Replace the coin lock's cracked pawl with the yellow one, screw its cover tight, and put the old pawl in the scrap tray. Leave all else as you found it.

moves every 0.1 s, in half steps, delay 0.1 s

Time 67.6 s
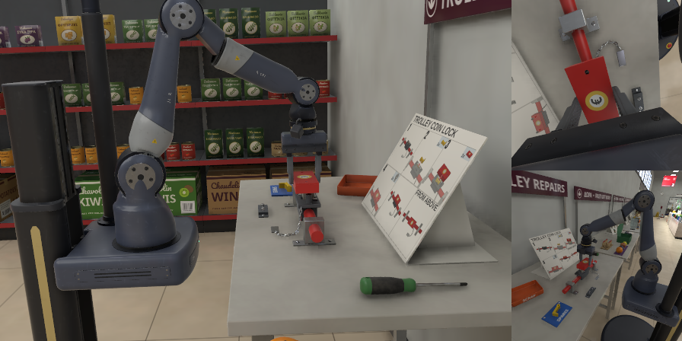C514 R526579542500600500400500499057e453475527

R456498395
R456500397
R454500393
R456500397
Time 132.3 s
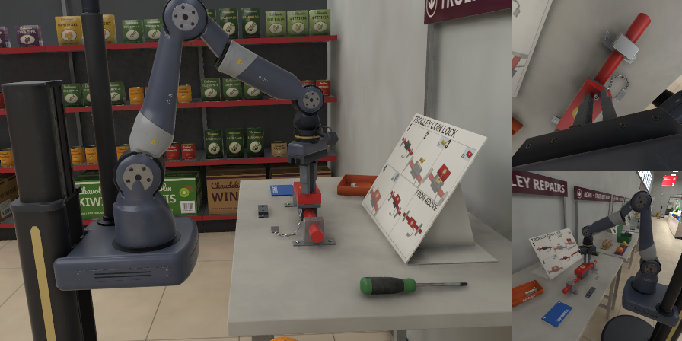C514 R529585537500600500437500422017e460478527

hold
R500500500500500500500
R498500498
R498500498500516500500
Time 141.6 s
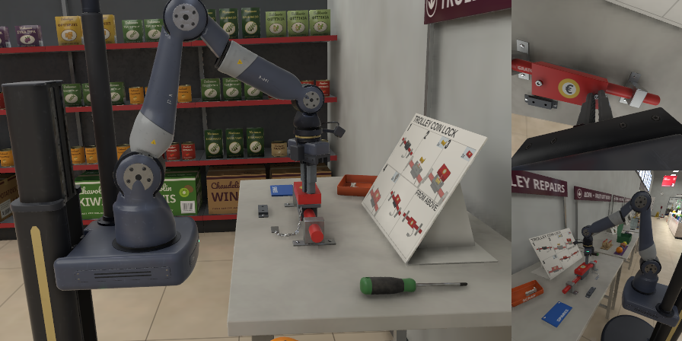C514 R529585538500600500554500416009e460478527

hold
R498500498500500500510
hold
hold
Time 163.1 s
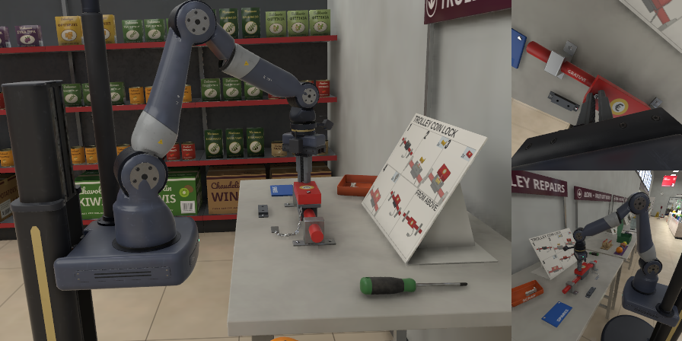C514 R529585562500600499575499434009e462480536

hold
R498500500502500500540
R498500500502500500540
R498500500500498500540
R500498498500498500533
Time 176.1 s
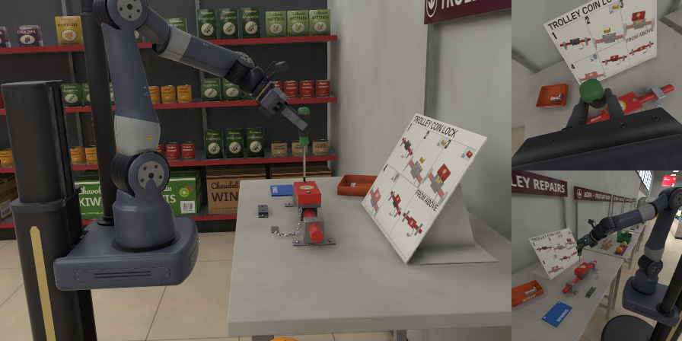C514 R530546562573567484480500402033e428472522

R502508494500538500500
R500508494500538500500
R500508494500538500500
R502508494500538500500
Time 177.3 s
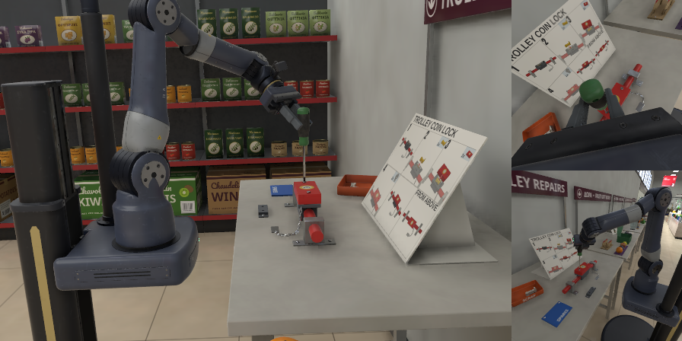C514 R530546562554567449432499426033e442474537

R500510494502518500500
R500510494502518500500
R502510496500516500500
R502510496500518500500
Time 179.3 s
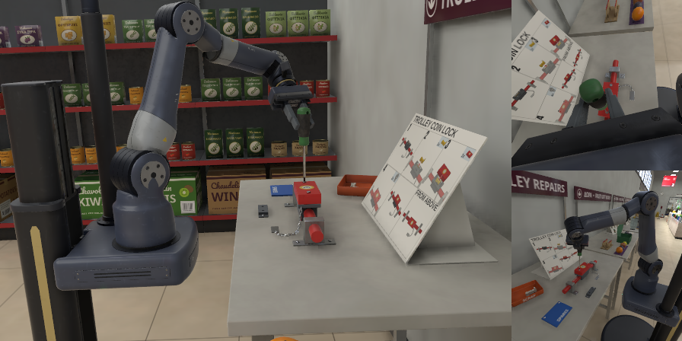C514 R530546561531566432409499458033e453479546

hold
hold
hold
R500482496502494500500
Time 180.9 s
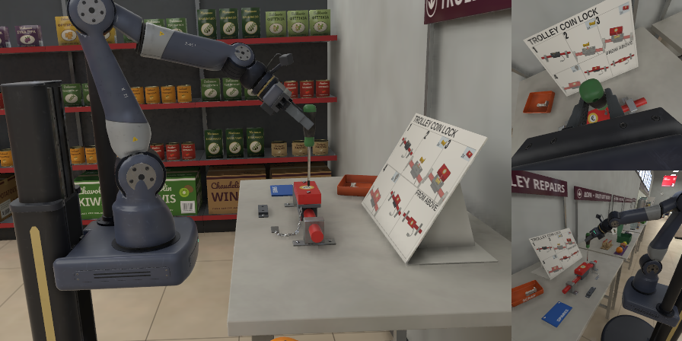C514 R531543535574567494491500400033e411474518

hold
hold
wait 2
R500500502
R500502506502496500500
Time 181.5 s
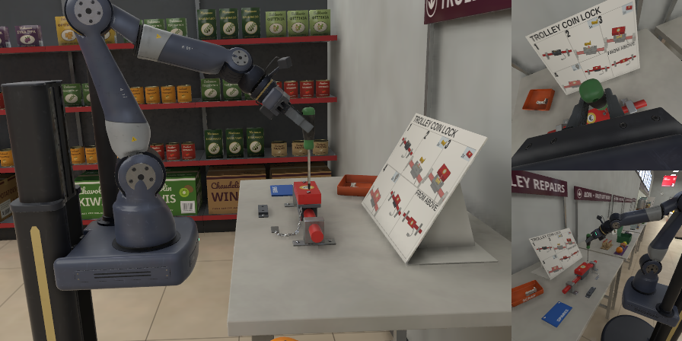C514 R531544535575566494492500400033e410474518

R500504508
R500504508500496500500
R500504508500496500500
R500506506500496500500
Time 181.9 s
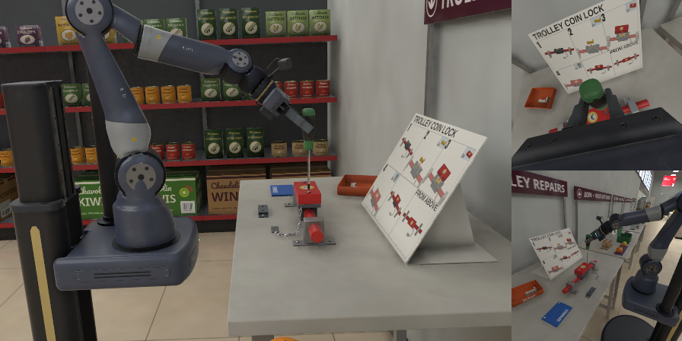C514 R531544536575566497495500400033e411474518

R500508504
R500510500
R498510500
R500510500
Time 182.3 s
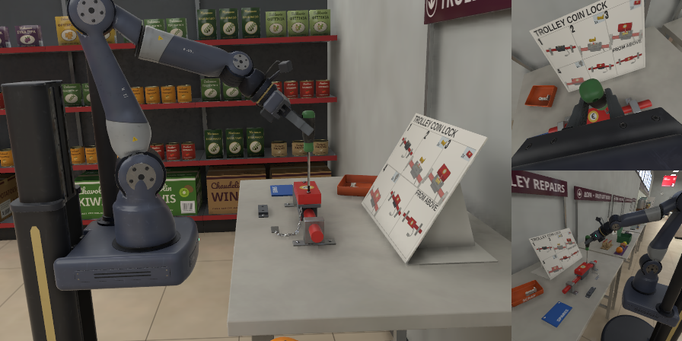C514 R531546537575566498497500400033e412473518

R500500498
hold
hold
hold
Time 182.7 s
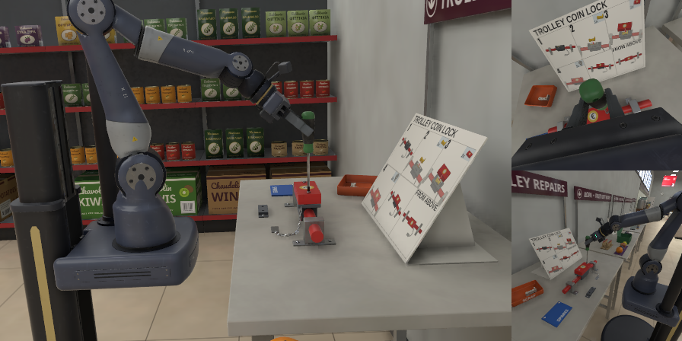C514 R531546537575566498497500400033e412473518

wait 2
R500504500500512500500
R500508498500526500500
R500508498500532502500
R500510496502536502500
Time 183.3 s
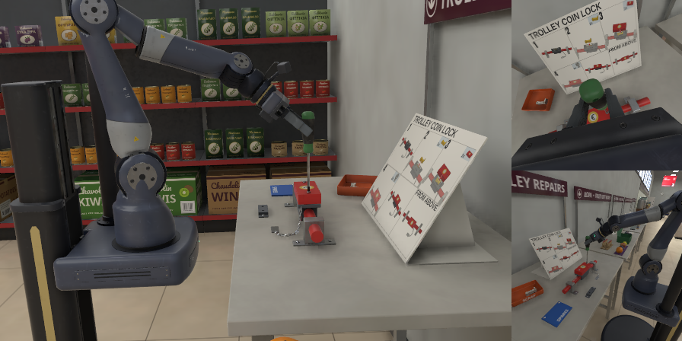C514 R530546537574566488484500401033e415473517

R500510496502536502500
R500510496500538502500
R500508496502538502500
R500508496502536502500
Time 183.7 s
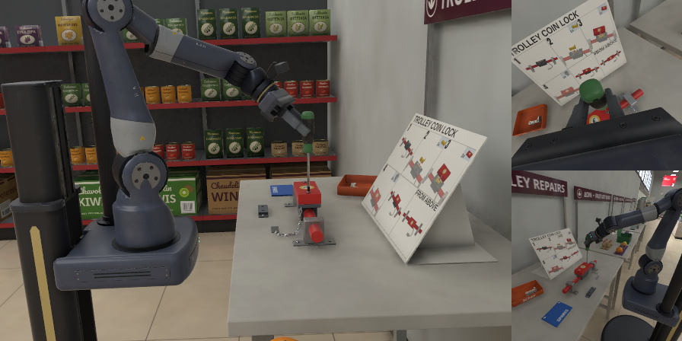C514 R530546537569566469459500409033e423472520

R500510496502538500500
R500510496500538500500
R500510496500538500500
R500510494502538500500
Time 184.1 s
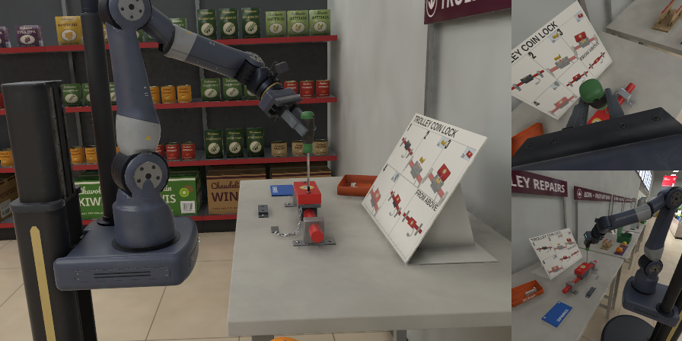C514 R530546537557566451435500424033e431472525

R500510494502540500500
R500510496502540500500
R500510496502530500500
R500510496502520500500
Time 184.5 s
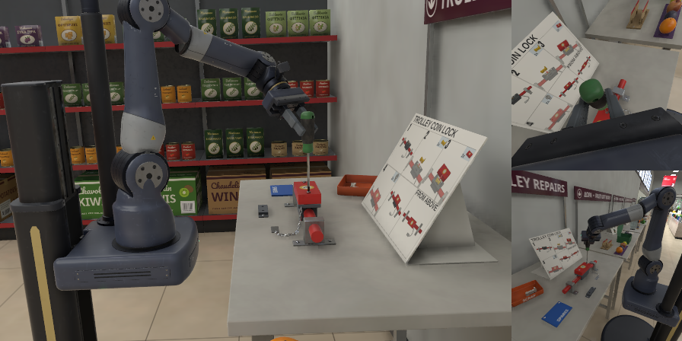C514 R530546537545566439420500440033e439473530

R500510496502518500500
R500510496502518500500
R500510496502516500500
R500510496502516500500
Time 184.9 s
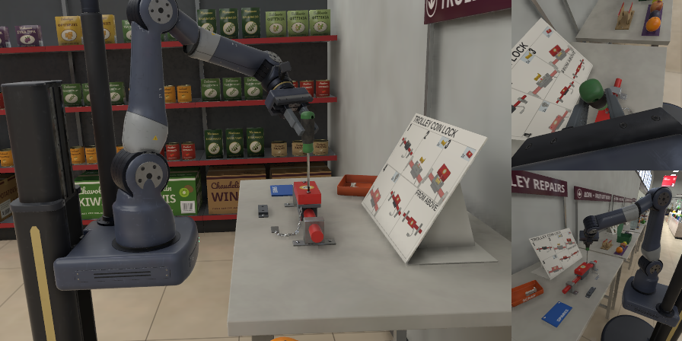C514 R530546536539566436414500448033e442473532

R500510496502518500500
R500510496502518500500
R500510496502518500500
R500510496502518500500
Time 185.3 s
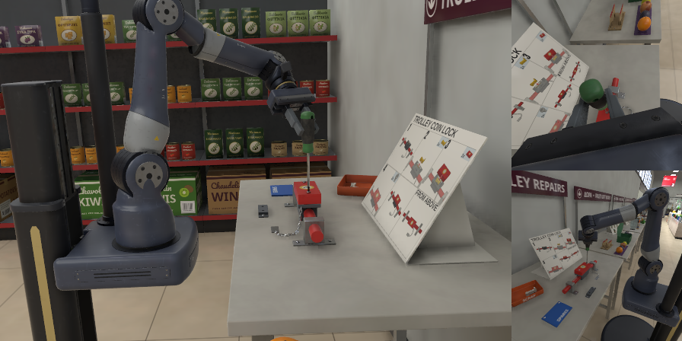C514 R530546536533566432410500456033e445474534

R500510496502516500500
R500510496502518500500
R500510496502518500500
R500510496502518500500
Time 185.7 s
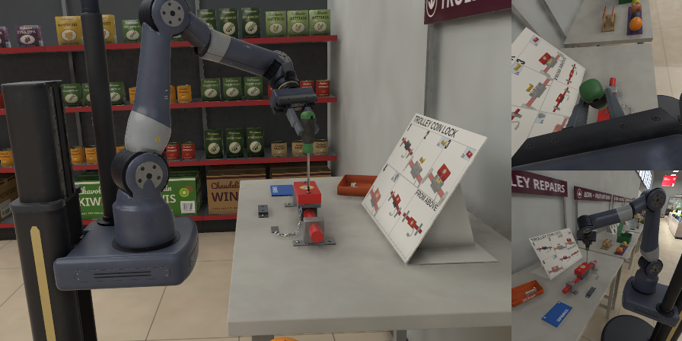C514 R530546536527566430407499464033e448475536

R498510494502518498500
R498510494502518498500
R500510496502518500500
R500510496502520500500
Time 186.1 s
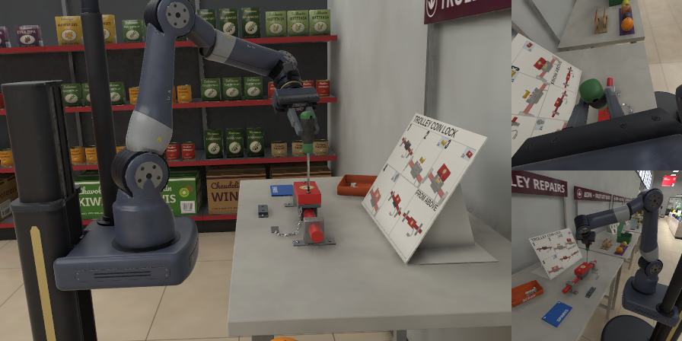C514 R530546536521566428404500472033e451476537

R500510496502518500500
R500510496502516500500
R498510496502516498500
R498510496502518498500
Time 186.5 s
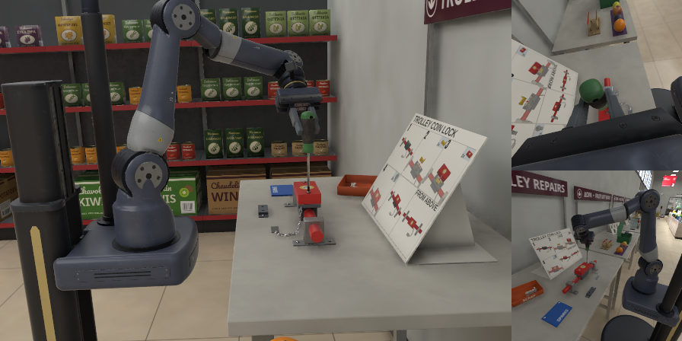C514 R530546536514566426402500481033e453477538

R502500498500498500500
R502500498500492502500
hold
hold
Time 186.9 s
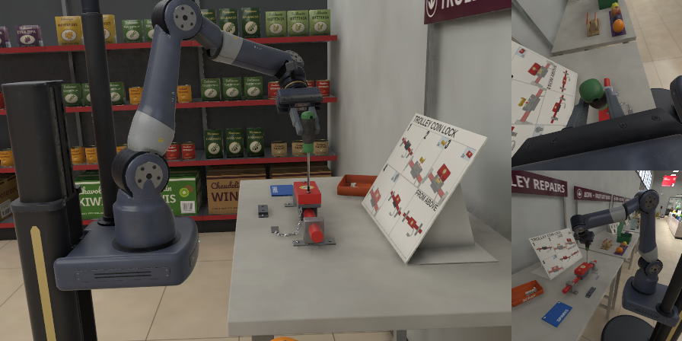C514 R530546536515566426402499479033e453477538

hold
R498478498
R500456494502498500500
R509444470510500498500
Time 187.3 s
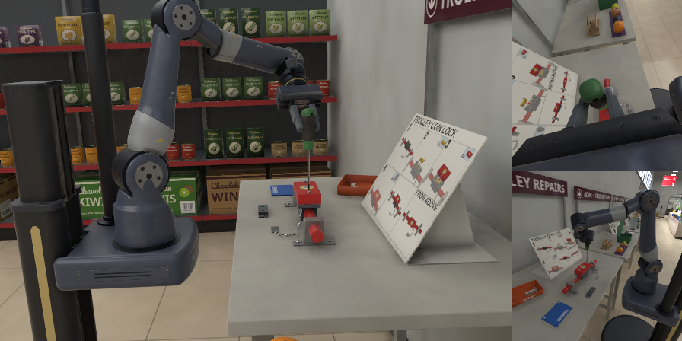C514 R530542536515566427402499479033e451476537

R523448435520508498500
R540478387536520497500
R553514353550528497500
R555536341554532495500
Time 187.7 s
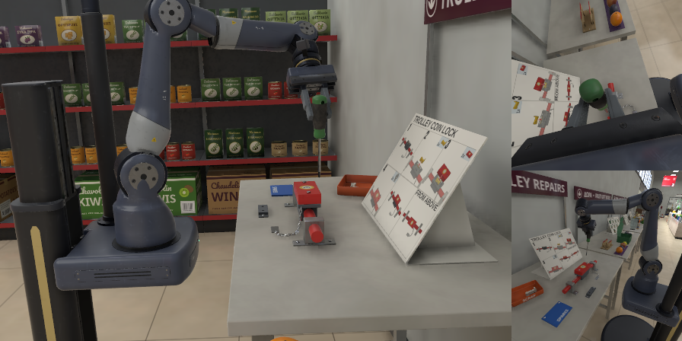C514 R538537514508583445400505493033e451475528

R551546341554534493500
R539552351552536489500
R531558359550540487500
R521562372548544483500
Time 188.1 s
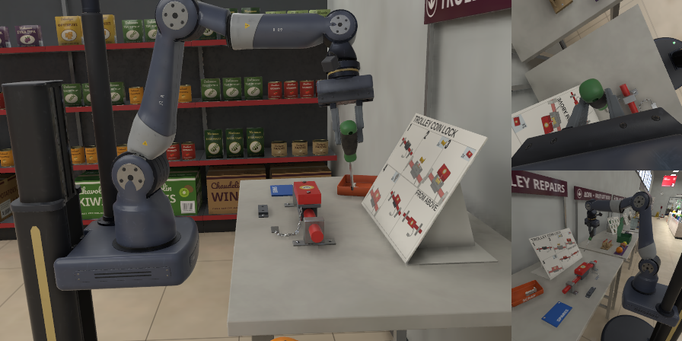C514 R546549480504598481403509524033e462479514

R513568384546548479500
R506568402541552475500
R502570420537556473500
R501570440533560471500
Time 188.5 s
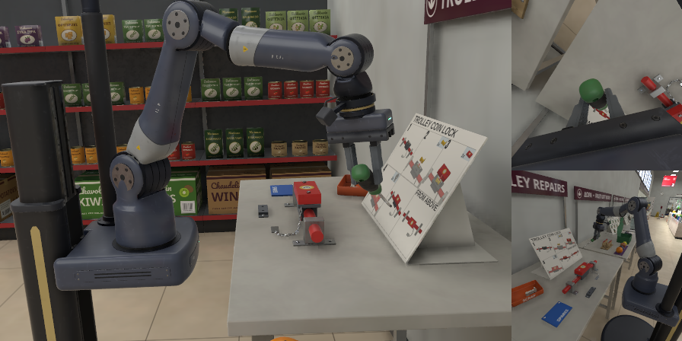C514 R548564458521598508422512562033e467484498

R501568456529562469500
R507568472527562469500
R516566484525560471500
R522572490523556475500
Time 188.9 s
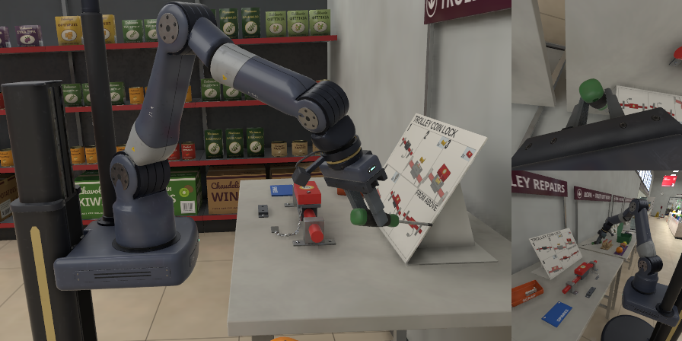C514 R550579450547587511462509592033e465486492

R524574495520546478500
R520574502514534484500
R512570504510522490500
R508564504506510494500
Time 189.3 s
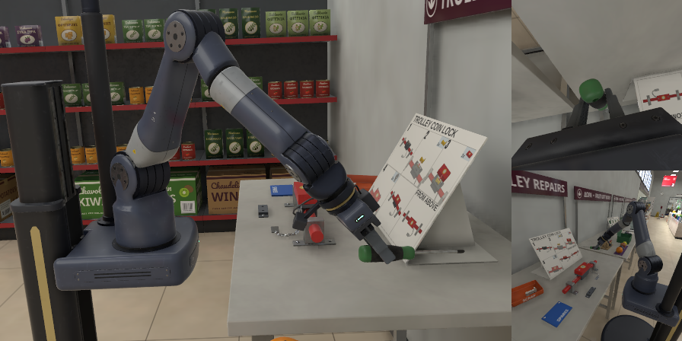C514 R554595449560580506489501599033e471491487

R504560502502504498500
R500552502
R498540502
R498520502
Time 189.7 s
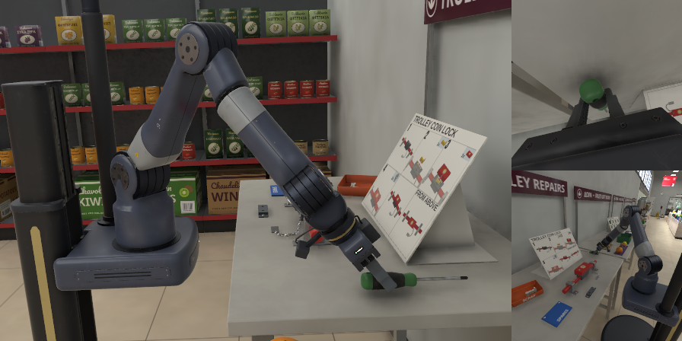C514 R555606450561579505491500600033e476496483

hold
hold
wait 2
R498498504
hold
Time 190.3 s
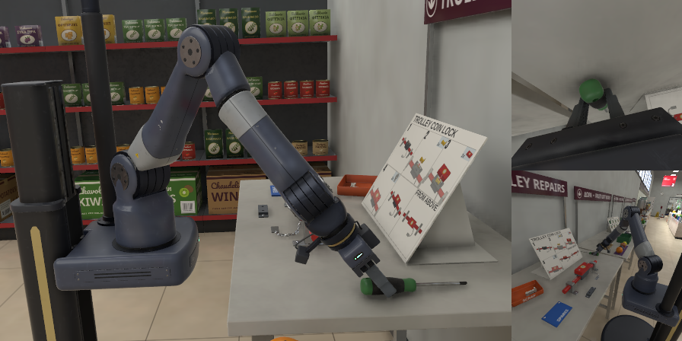C514 R555607450561579505491500600033e476497483

R498498502500502498500
hold
hold
R500498500500498500519
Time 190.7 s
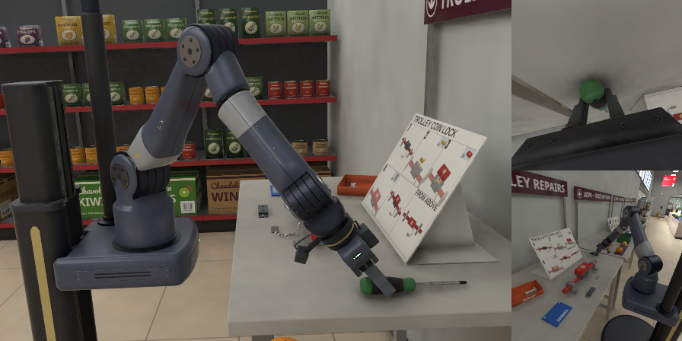C514 R555607450562579505491501600033e476496483

hold
hold
hold
R498496500
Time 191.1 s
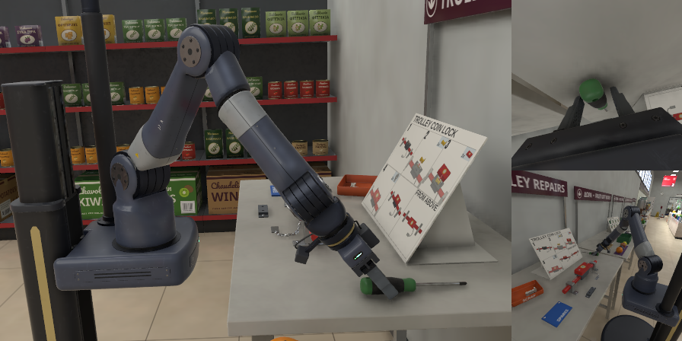C514 R555607450561579505491500600052e476496483

R498480502
R494458504
R486434508
R474416515
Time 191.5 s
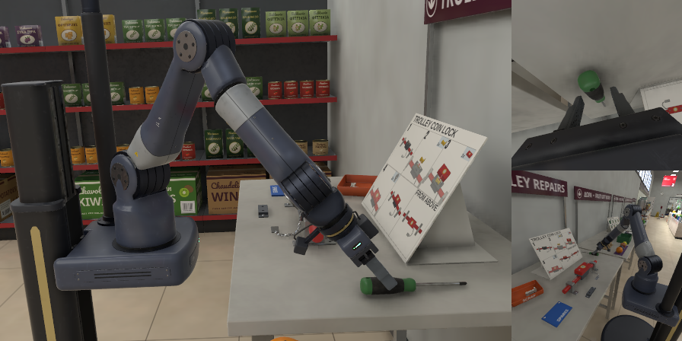C514 R554599451562579505491501600052e472492486

R462412523
R457422525
R462440521
R472462517
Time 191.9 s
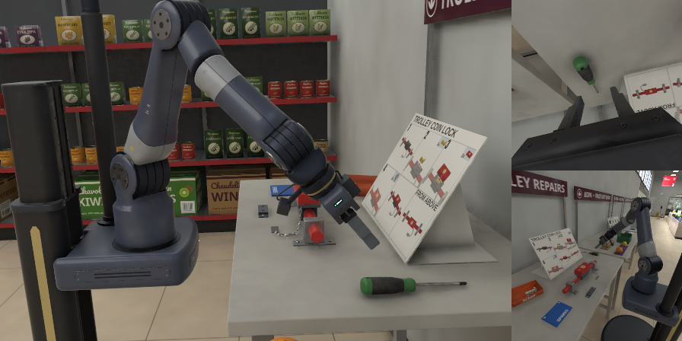C514 R546582456562579505491501600052e459482496

R486482508
hold
hold
hold
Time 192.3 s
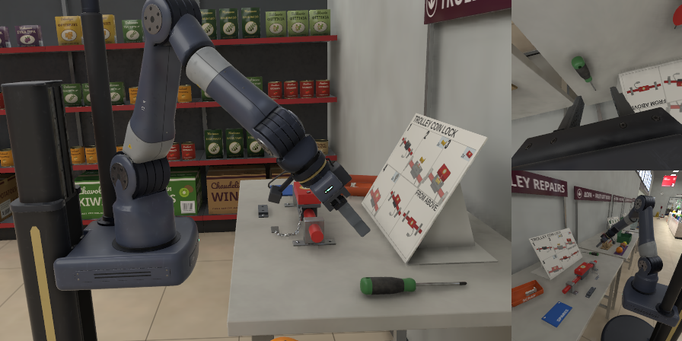C514 R544580457561579505491501600052e457481497

hold
hold
hold
hold
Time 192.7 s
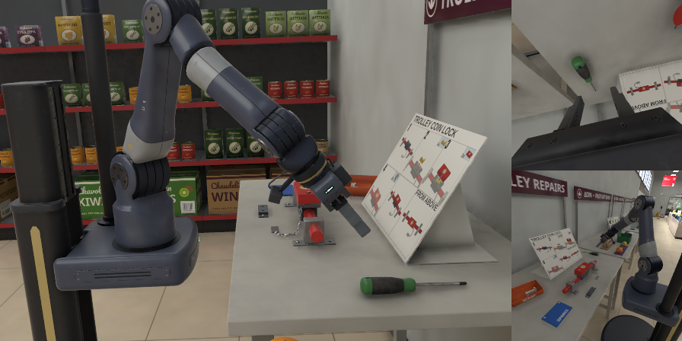C514 R544580457561579505491501600052e457481497

hold
hold
hold
hold
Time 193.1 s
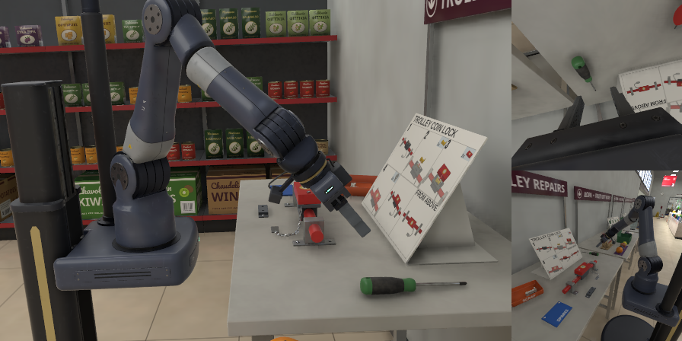C514 R544580457561579505491501600052e457481497

done
